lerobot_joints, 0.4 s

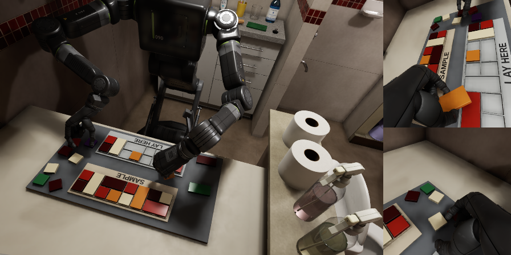R joints 84 31 -99 99 -143 89 -30, 572 -153 867, 41 22 -88, 42 -91 -3, 27, tips 14 18 125, 15 75 125, 7 44 74, -10 40 66, -22 40 59. L joints 58 23 -35 65 70 -86 -33, 574 158 866, -20 -2 -98, -51 86 8, 19, tips 15 -22 124, 15 -70 125, 6 -44 67, -10 -42 59, -22 -41 54. Torso joints 275. Base. Camera 985 270 1515, -69 -8 -72, -23 97 11
{"right_j1.pos": 83.9, "right_j2.pos": 31.2, "right_j3.pos": -99.0, "right_j4.pos": 99.0, "right_j5.pos": -142.7, "right_j6.pos": 89.0, "right_j7.pos": -30.2, "right_grip.pos": 28, "right_thumb_x.pos": 14.4, "right_thumb_y.pos": 17.7, "right_thumb_z.pos": 124.7, "right_index_x.pos": 14.7, "right_index_y.pos": 74.9, "right_index_z.pos": 125.4, "right_middle_x.pos": 6.6, "right_middle_y.pos": 43.8, "right_middle_z.pos": 73.9, "right_ring_x.pos": -9.7, "right_ring_y.pos": 40.0, "right_ring_z.pos": 66.0, "right_little_x.pos": -21.7, "right_little_y.pos": 39.5, "right_little_z.pos": 59.0, "left_j1.pos": 58.4, "left_j2.pos": 23.2, "left_j3.pos": -34.7, "left_j4.pos": 65.4, "left_j5.pos": 69.9, "left_j6.pos": -86.1, "left_j7.pos": -33.5, "left_grip.pos": 20, "left_thumb_x.pos": 14.7, "left_thumb_y.pos": -22.4, "left_thumb_z.pos": 124.0, "left_index_x.pos": 14.8, "left_index_y.pos": -69.5, "left_index_z.pos": 125.4, "left_middle_x.pos": 6.5, "left_middle_y.pos": -44.0, "left_middle_z.pos": 67.0, "left_ring_x.pos": -9.7, "left_ring_y.pos": -41.8, "left_ring_z.pos": 59.3, "left_little_x.pos": -21.8, "left_little_y.pos": -40.9, "left_little_z.pos": 53.8, "t1.pos": 275.4, "forward.pos": 0.0, "left.pos": 0.0, "turn_left.pos": 0.0}

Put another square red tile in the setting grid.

{"right_j1.pos": 81.8, "right_j2.pos": 27.2, "right_j3.pos": -96.4, "right_j4.pos": 85.5, "right_j5.pos": -136.9, "right_j6.pos": 100.1, "right_j7.pos": -21.1, "right_grip.pos": 28, "right_thumb_x.pos": 14.5, "right_thumb_y.pos": 17.5, "right_thumb_z.pos": 124.7, "right_index_x.pos": 14.7, "right_index_y.pos": 74.8, "right_index_z.pos": 125.4, "right_middle_x.pos": 6.6, "right_middle_y.pos": 43.8, "right_middle_z.pos": 74.0, "right_ring_x.pos": -9.7, "right_ring_y.pos": 39.9, "right_ring_z.pos": 66.1, "right_little_x.pos": -21.5, "right_little_y.pos": 39.5, "right_little_z.pos": 59.1, "left_j1.pos": 59.3, "left_j2.pos": 18.6, "left_j3.pos": -39.2, "left_j4.pos": 65.0, "left_j5.pos": 75.3, "left_j6.pos": -95.6, "left_j7.pos": -49.5, "left_grip.pos": 5, "left_thumb_x.pos": 15.0, "left_thumb_y.pos": -28.4, "left_thumb_z.pos": 123.0, "left_index_x.pos": 16.0, "left_index_y.pos": -63.7, "left_index_z.pos": 124.4, "left_middle_x.pos": 6.4, "left_middle_y.pos": -44.1, "left_middle_z.pos": 66.9, "left_ring_x.pos": -9.8, "left_ring_y.pos": -41.1, "left_ring_z.pos": 60.1, "left_little_x.pos": -21.6, "left_little_y.pos": -41.0, "left_little_z.pos": 53.7, "t1.pos": 275.4, "forward.pos": 0.0, "left.pos": 0.1, "turn_left.pos": 0.0}
